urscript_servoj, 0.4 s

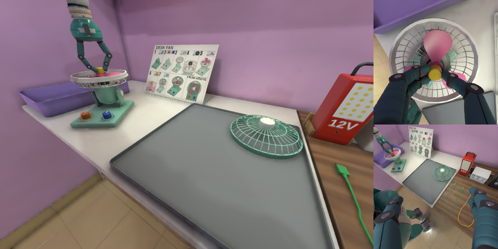R joints 34 90 29 136 124 -74 107, 308 -188 426, 39 63 -67, 79 -60 -11, 126, tips 0 -75 146, 12 74 147, -12 74 147. L joints -11 90 29 73 -91 96 -28, 296 695 186, 0 0 -100, 99 -13 0, 18, tips 0 18 146, 12 -17 146, -12 -16 147. Torso joints 467. Base. Head 46 32. Camera 170 64 258, 59 61 -53, 72 -70 0
servoj([0.6007, 1.5775, 0.5079, 2.3732, 2.1559, -1.2848, 1.8695]) # right
rq_move(0) # right
set_thumb([0.000, -0.075, 0.146]) # right
set_index([0.012, 0.074, 0.147]) # right
set_middle([-0.012, 0.074, 0.147]) # right
servoj([-0.1842, 1.5627, 0.4986, 1.2768, -1.5920, 1.6729, -0.4814]) # left
rq_move(219) # left
set_thumb([0.000, 0.018, 0.146]) # left
set_index([0.012, -0.017, 0.146]) # left
set_middle([-0.012, -0.016, 0.147]) # left
set_torso([0.467])
set_base([0.000, 0.000, 0.0000])
set_head([0.8005, 0.5598])

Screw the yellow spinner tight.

servoj([-0.1984, 1.5674, 0.5046, 1.2801, -1.5825, 1.6652, -1.1166]) # left
rq_move(249) # left
set_thumb([0.000, 0.008, 0.142]) # left
set_index([0.012, -0.010, 0.144]) # left
set_middle([-0.012, -0.008, 0.144]) # left
set_base([0.000, 0.000, 0.0001])
